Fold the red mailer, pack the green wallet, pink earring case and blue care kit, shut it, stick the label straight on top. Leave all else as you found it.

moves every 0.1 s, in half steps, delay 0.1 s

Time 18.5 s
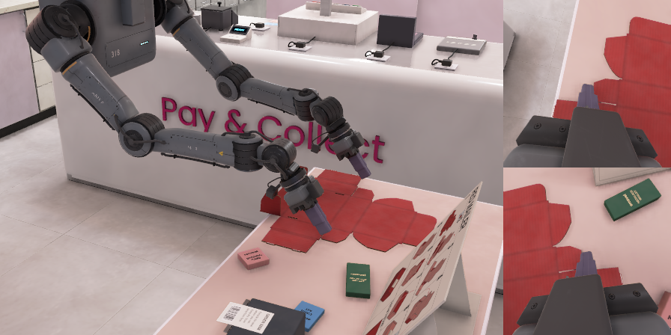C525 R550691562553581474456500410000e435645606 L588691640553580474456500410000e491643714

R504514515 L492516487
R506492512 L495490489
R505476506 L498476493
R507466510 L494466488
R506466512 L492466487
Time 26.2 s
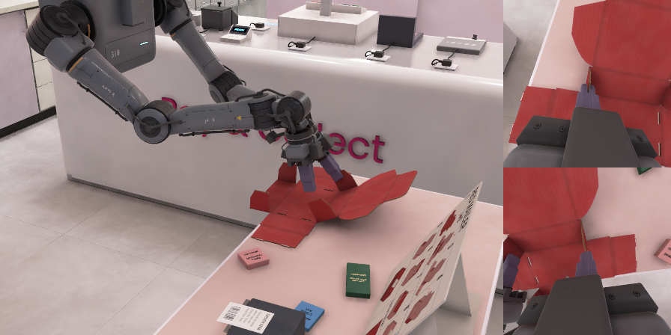C525 R541675589521597490456500410000e443639613 L567687630561575474458503409002e484651720

R497502500502500507500 L488502506484500468500
R497502500502500507500 L488504506484500468500e511498545
R499502502502500504500 L488506506486500468500
R499508502500500503500 L492502504489500477500
R499518502
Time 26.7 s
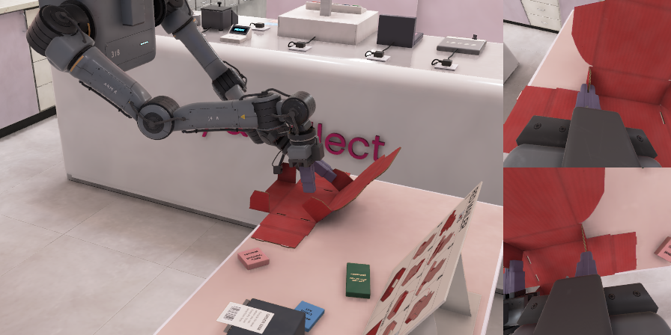C525 R541676589516598492456500410000e445636613 L563687631579551466459502409002e486652732

R502524501 L500500500500500497500
R502524501 L503502500500500497528
R500516500
L500498500
L500498500
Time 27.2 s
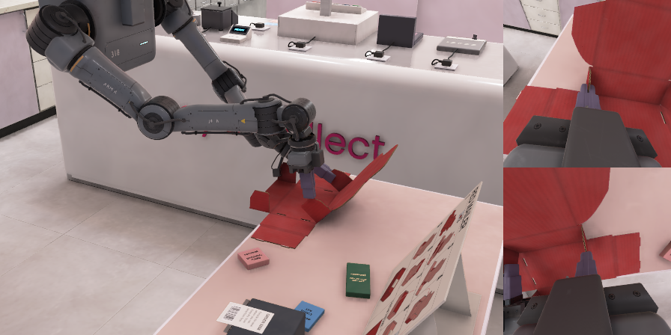C525 R541680589516598492456500410000e445636614 L563688631581547465459502409002e486652733

L500500500500500500500
hold
hold
hold
L500498500
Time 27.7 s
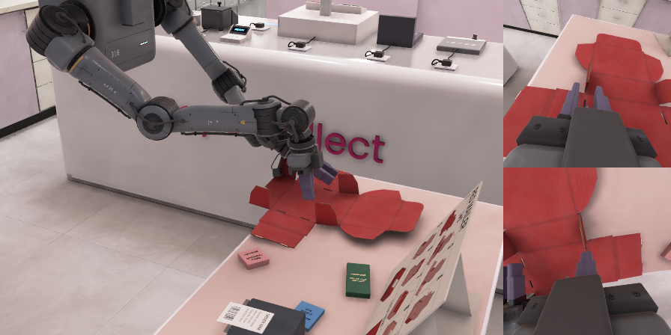C525 R541681589516598492456500410000e445636614 L563688631581547465459502409030e486652733

L475484511
L440466528
L420460538
L417456539500500497500e510492544
R496502502 L416464538498500493500e514488535
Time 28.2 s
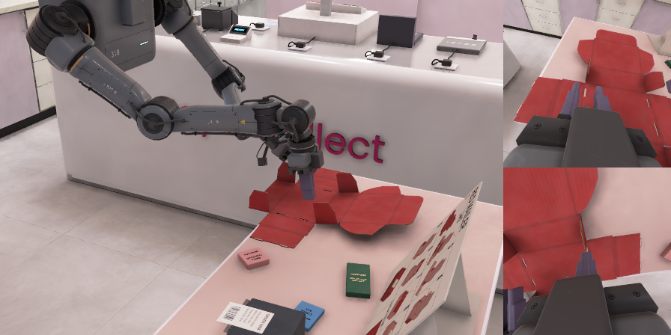C525 R541681589516598492456500410000e445636614 L552681636581547464458502409030e485653740

R486504505 L416476540494500488500
R480506507 L414492544490502480500e480512520
R481508509 L413506548488502476500e441538526
R484508508 L419516547486500472500e410552536
R484508508 L431522541484500468500e399548537
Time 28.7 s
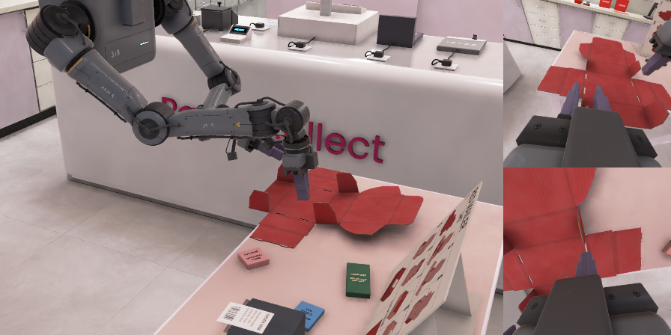C525 R537682591516598492456500410000e442640614 L526677649586531459457501410030e481655749

R489504505 L461538523484500468500e405538525
R496502502 L497560500484502468500e427530499
L513550492489502477500e461518486
L506522495
hold
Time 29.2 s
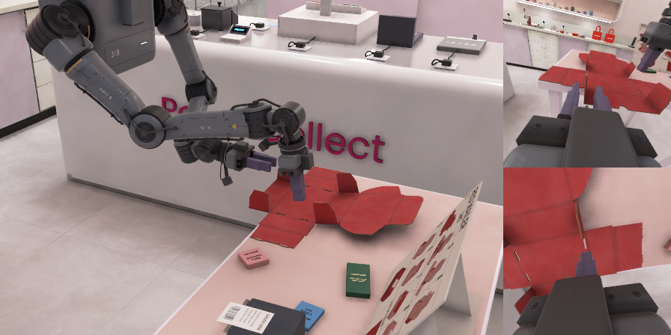C525 R535683592516598492456500410000e440643615 L521687652590504456456500410030e461664753

L499502502500500500500
hold
hold
L513500492
L531500485500498500500
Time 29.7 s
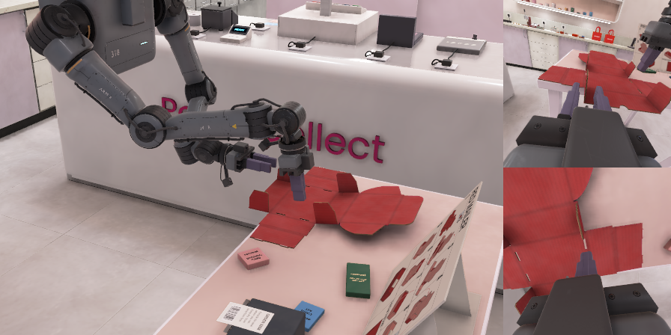C525 R535683592516598492456500410000e440643615 L521688652590503456456500410030e460664753

L539500481
L538502478
L526502484
hold
L502500501
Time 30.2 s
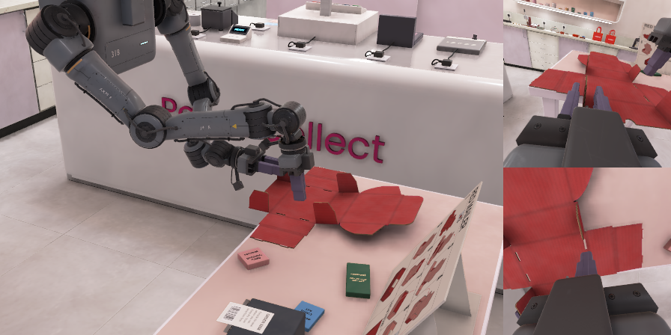C525 R536683592516598492456500410000e440643615 L529688647590503457457500410030e463664747

L499500502500500500470
hold
hold
hold
hold
hold
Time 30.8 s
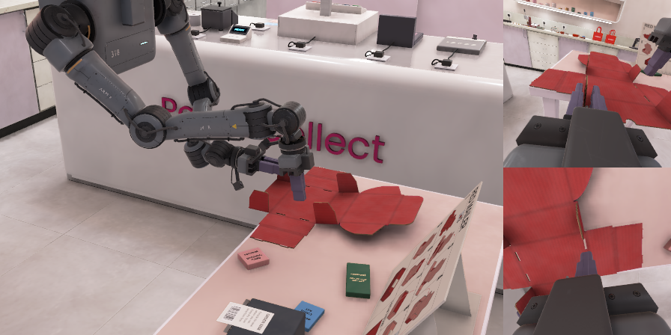C525 R535683592516598492456500410000e440643615 L529688648590503457457500410018e463664747

hold
hold
L507496498507498515500
L514492495515498531500
L515492493517500535500e526488512
